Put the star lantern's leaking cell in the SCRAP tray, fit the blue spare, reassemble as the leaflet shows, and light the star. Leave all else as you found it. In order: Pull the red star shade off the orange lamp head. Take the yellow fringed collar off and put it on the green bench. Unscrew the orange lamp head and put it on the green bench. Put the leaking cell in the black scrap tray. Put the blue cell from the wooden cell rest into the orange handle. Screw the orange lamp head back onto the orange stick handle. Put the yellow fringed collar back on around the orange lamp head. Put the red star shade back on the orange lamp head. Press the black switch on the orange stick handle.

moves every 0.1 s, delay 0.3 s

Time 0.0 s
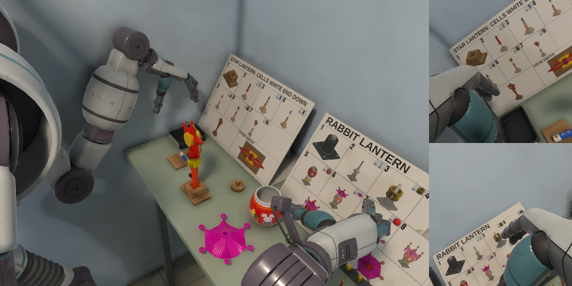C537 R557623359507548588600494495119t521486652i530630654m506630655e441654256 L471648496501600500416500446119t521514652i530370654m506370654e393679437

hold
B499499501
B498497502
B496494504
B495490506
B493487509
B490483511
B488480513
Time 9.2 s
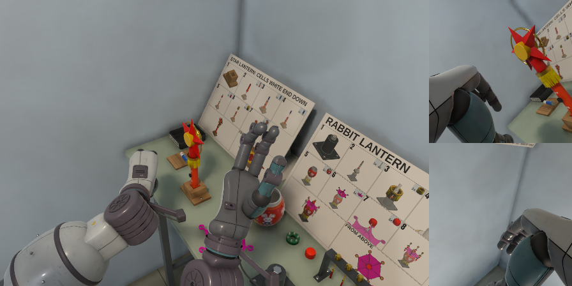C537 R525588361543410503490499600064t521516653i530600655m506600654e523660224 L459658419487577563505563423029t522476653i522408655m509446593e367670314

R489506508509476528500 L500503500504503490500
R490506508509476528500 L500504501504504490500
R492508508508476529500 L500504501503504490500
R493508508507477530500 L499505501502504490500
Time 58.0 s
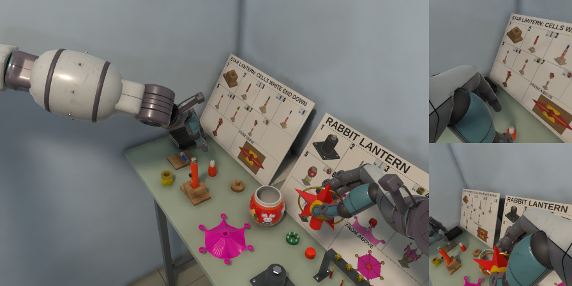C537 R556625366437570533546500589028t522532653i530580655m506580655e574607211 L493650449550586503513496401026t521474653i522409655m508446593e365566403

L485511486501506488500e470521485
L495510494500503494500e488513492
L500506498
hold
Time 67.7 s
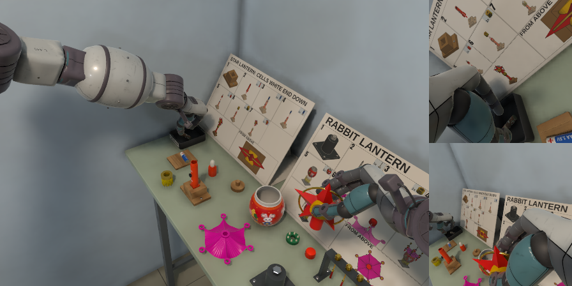C537 R556625366437570533546500589028t522532653i530580655m506580655e574607211 L480670495471591529428499430014t522466653i523417655m509446593e393566403

Lt500511502i499486502
Lt499528502i498470501
Lt500535500i499465499
Lt501533497i500470496
Lt500522496i500483496
hold
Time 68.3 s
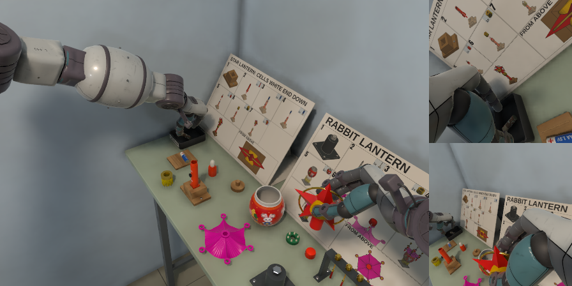C537 R556625366437570533546500589028t522532653i530580655m506580655e574607211 L480670494471591529428499430035t521479655i522401657m509446593e393566403

Lt500504499
Li500497499
L499501496499501499500t500492502i500503501
L499502490498503498500t500488502i500507501
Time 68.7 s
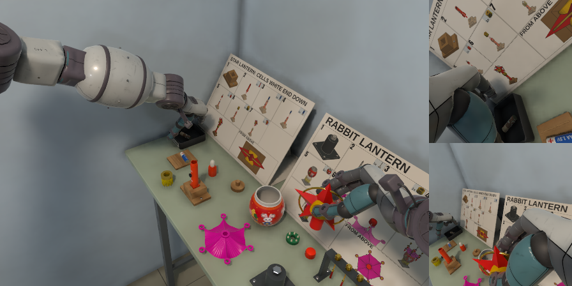C537 R556625366437570533546500589028t522532653i530580655m506580655e574607211 L480670494471591529428499430083t521513652i521373654m509446593e393566403

L498503484496505497500t500489501i500510501
L499503480495506496500t500491500i500510500
L498504479495506496500t500491499i500509499
L498504479495507496500t500490500i500510500e482495502
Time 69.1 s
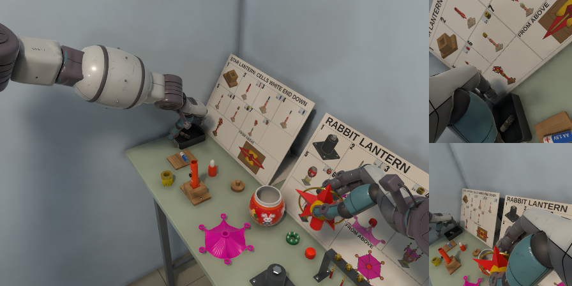C537 R556625366437570533546500589028t522532653i530580655m506580655e574607211 L480671493473592528427499431074t521506654i521378655m509446593e391566403

L498505479494507496500t500491499i500510496
L499504479494506496500t500491495i500510491
L499507479494506496500t502489487i502509486
L498509482495506496500t502490483i503508485
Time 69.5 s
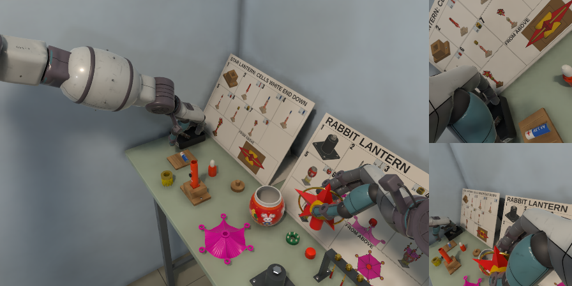C537 R556625366437570533546500589028t522532653i530580655m506580655e574607211 L479673484480595525421499439055t522494653i522391655m509446593e383565404

Rt503522494i499483494m500491496 L498511486496505497500t502493486i503509490
L499512489497503498500t501494493i502509496
L500512492498502498500t500492497i501510499
L499513495t499490499i500505500e502505500
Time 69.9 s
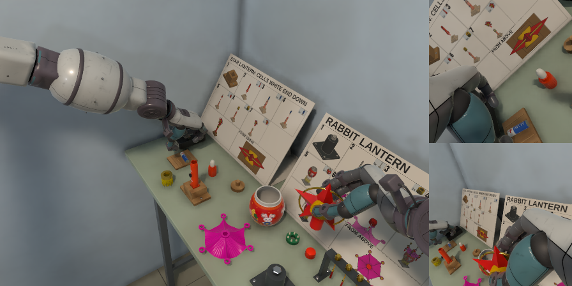C537 R556625366437570533546500589028t522532653i530580655m506580655e574607211 L479675476487597519416499446033t524479641i524406639m509446593e377565404

L499513497499501499500t500493499i500504500
L500511500t500498500
L500510500t501500500
Lt500499500
